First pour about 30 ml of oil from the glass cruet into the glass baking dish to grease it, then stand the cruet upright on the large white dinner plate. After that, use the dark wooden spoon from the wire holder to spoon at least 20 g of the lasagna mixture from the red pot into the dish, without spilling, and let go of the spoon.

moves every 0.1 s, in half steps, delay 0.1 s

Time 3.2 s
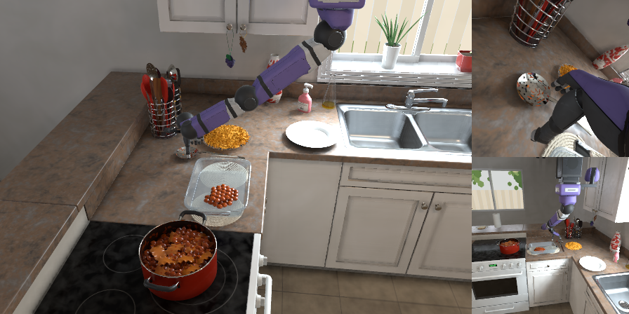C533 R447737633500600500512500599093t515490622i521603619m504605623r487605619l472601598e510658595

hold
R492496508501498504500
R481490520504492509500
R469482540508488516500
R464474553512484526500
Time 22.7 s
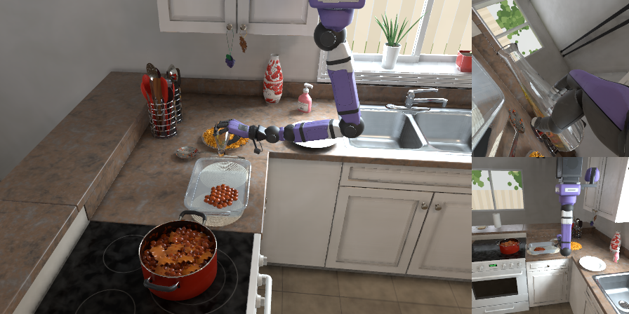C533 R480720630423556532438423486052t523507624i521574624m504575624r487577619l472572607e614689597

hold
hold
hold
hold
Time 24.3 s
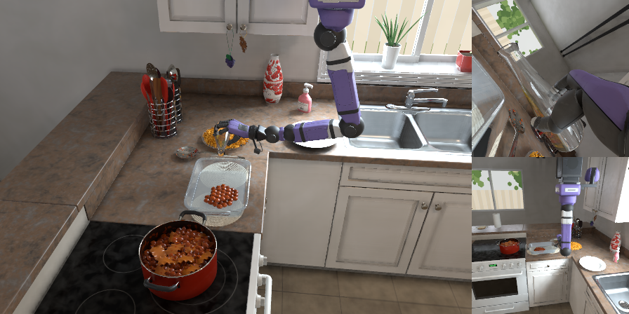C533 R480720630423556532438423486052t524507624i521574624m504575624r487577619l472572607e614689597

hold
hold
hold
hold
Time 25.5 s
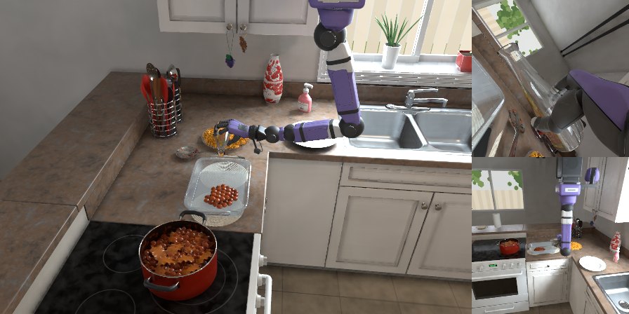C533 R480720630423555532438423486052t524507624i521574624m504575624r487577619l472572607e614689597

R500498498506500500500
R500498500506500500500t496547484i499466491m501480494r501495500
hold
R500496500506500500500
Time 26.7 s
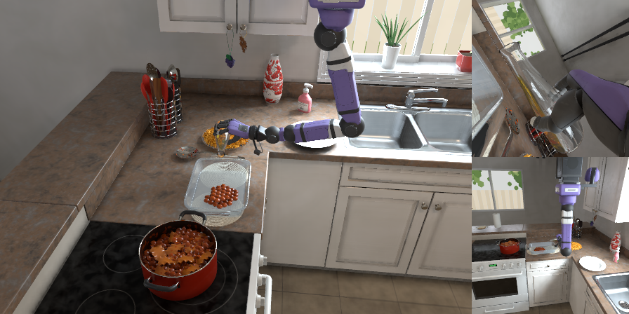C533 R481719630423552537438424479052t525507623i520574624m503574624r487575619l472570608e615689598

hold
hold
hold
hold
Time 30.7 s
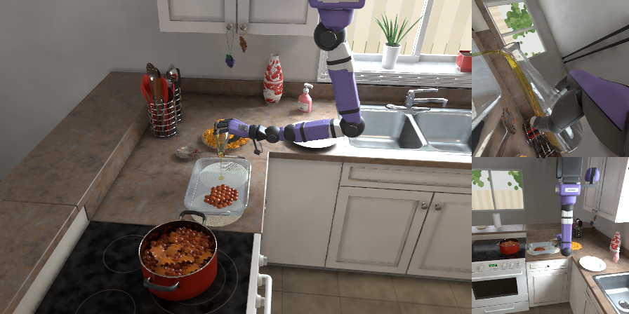C533 R481718630424550540438426475052t525507623i520574624m503574624r487575619l472570608e615689598

hold
hold
hold
hold
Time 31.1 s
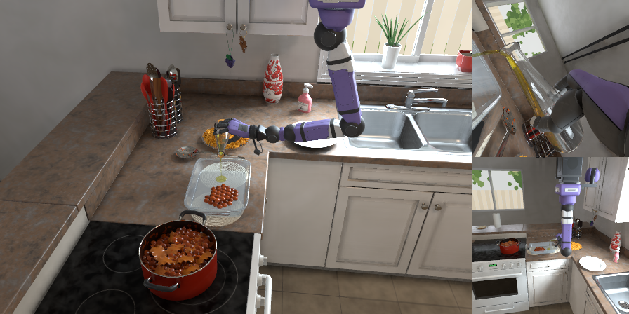C533 R481718630424550540438426475052t525507623i520574624m503574624r487575619l472570608e615689598

hold
hold
hold
hold
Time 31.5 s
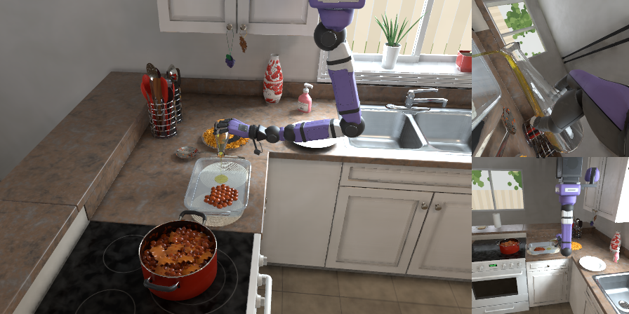C533 R481718630424550540438426475052t525507623i520574624m503574624r487575619l472570608e615689598

hold
hold
hold
hold
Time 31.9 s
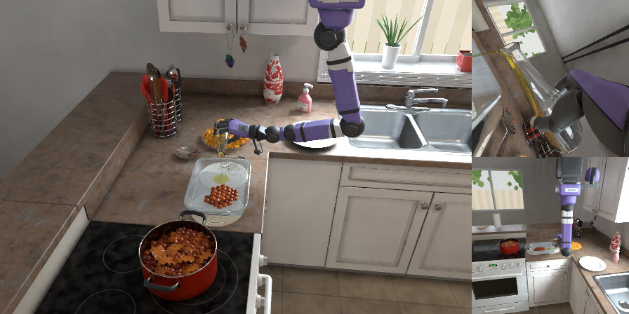C533 R481718630424550540438426475052t525507623i520574624m503574624r487575619l472570608e615689598

hold
hold
hold
hold
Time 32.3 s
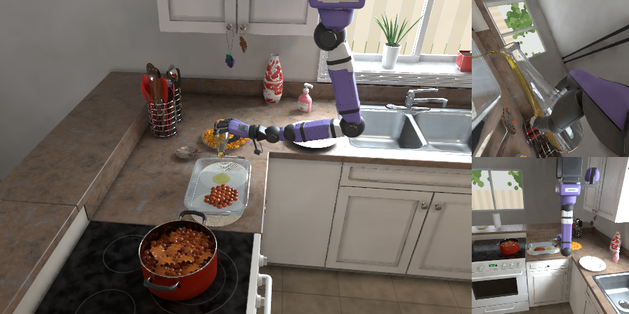C533 R481718630424550540438426475052t525507623i520574624m503574624r487575619l472570608e615689598

hold
hold
hold
hold
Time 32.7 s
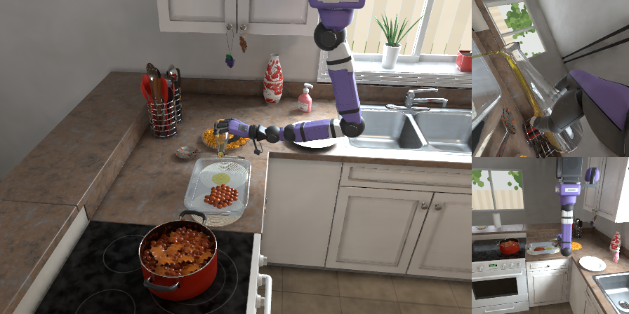C533 R481718630424550540438426475052t525507623i520574624m503574624r487575619l472570608e615689598

hold
hold
hold
hold
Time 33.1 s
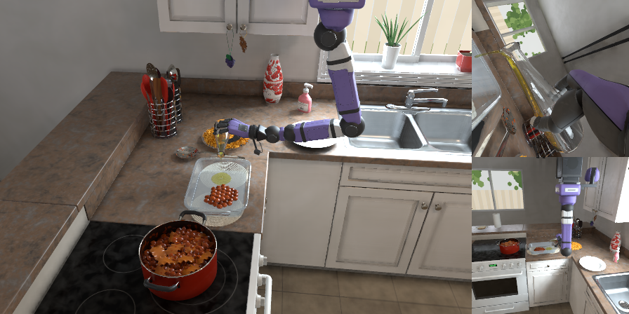C533 R481718630424550540438426475052t525507623i520574624m503574624r487575619l472570608e615689598

hold
hold
hold
hold
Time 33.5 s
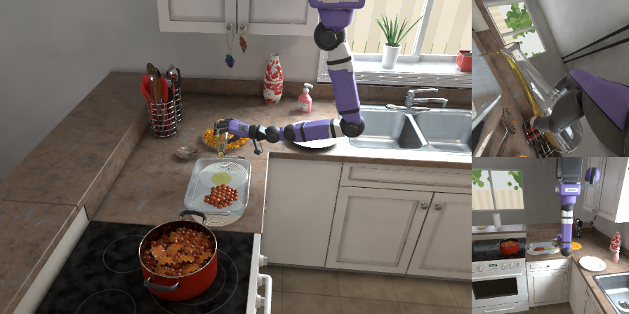C533 R481718630424550540438426475052t525507623i520574624m503574624r487575619l472570608e615689598

hold
hold
hold
hold
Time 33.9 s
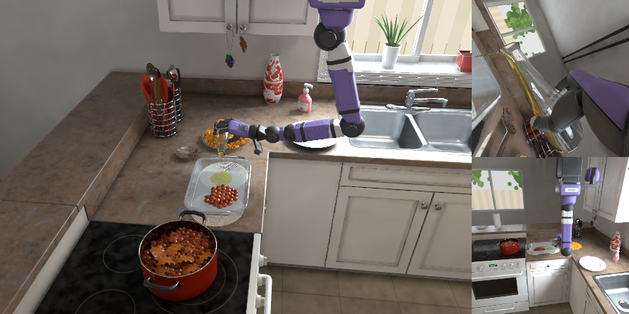C533 R481718630424550540438426475052t525507623i520574624m503574624r487575619l472570608e615689598

hold
hold
hold
hold
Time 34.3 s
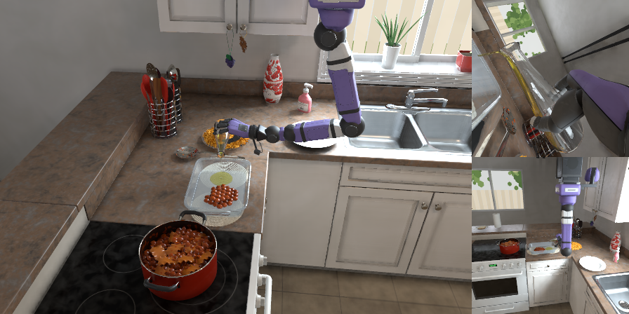C533 R481718630424550540438426475052t525507623i520574624m503574624r487575619l472570608e615689598

hold
hold
hold
hold
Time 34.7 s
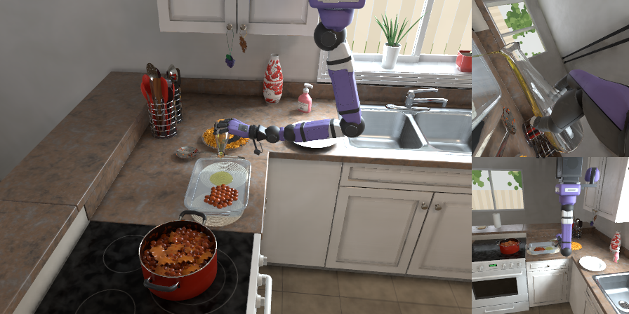C533 R481718630424550540438426475052t525507623i520574624m503574624r487575619l472570608e615689598

hold
hold
hold
hold
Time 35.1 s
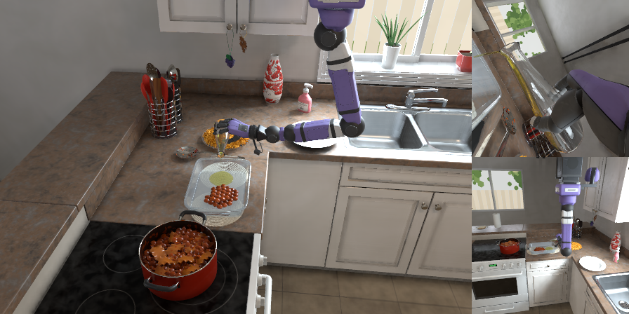C533 R481718630424550540438426475052t525507623i520574624m503574624r487575619l472570608e615689598

hold
hold
hold
hold
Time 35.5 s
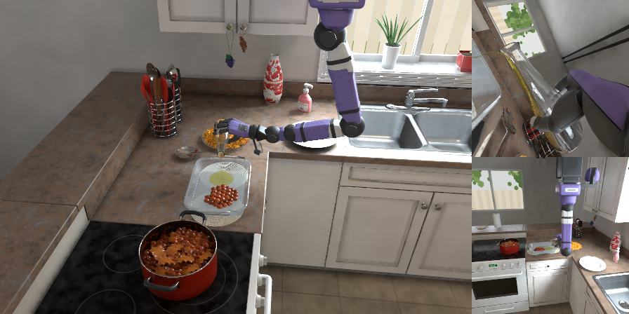C533 R481718630424550540438426475052t525507623i520574624m503574624r487575619l472570608e615689598

hold
hold
hold
hold
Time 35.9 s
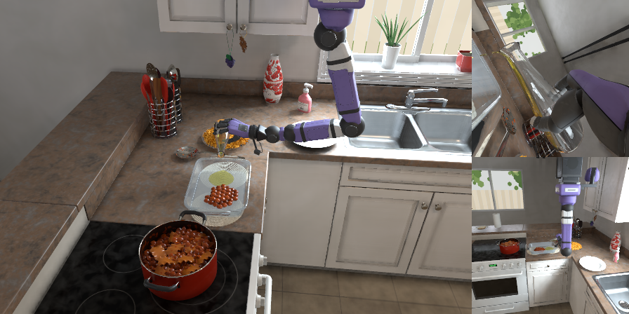C533 R481718630424550540438426475052t525507623i520574624m503574624r487575619l472570608e615689598

hold
hold
hold
hold
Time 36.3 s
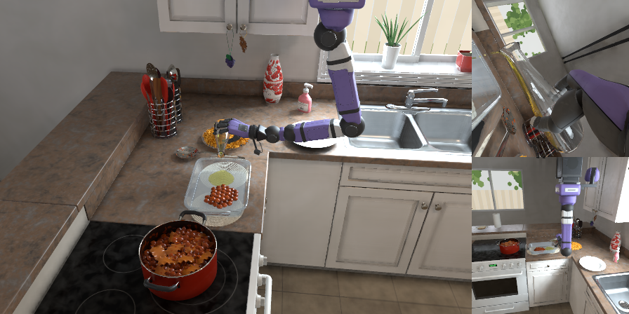C533 R481718630424550540438426475052t525507623i520574624m503574624r487575619l472570608e615689598

hold
hold
hold
hold
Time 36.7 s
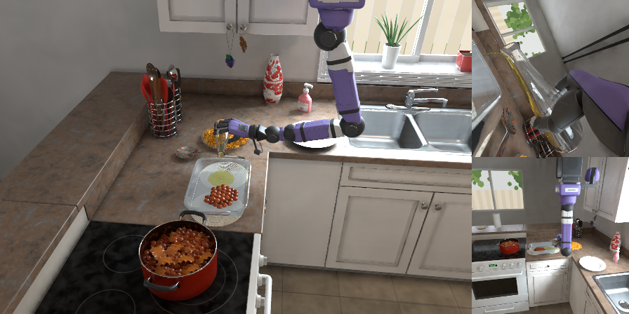C533 R481718630424550540438426475052t525507623i520574624m503574624r487575619l472570608e615689598

hold
hold
hold
hold
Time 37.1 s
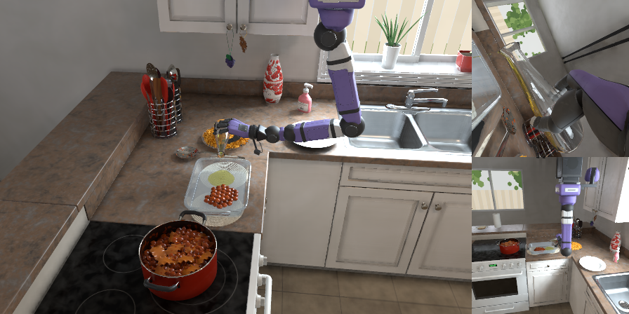C533 R481718630424550540438426475052t525507623i520574624m503574624r487575619l472570608e615689598

hold
hold
hold
hold
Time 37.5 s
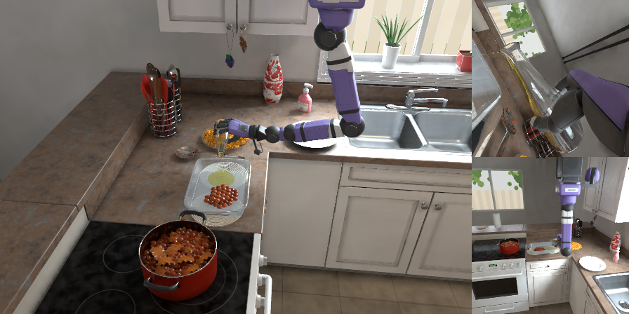C533 R481718630424550540438426475052t525507623i520574624m503574624r487575619l472570608e615689598

hold
hold
hold
hold
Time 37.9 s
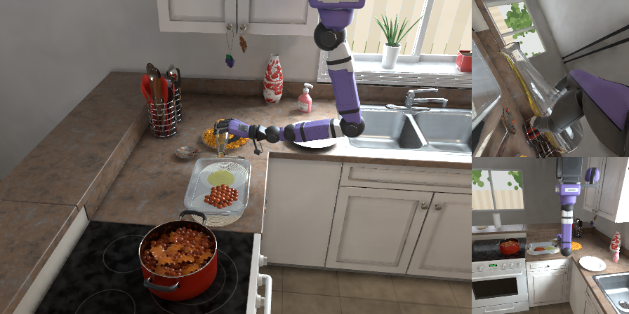C533 R481718630424550540438426475052t525507623i520574624m503574624r487575619l472570608e615689598

hold
hold
hold
hold
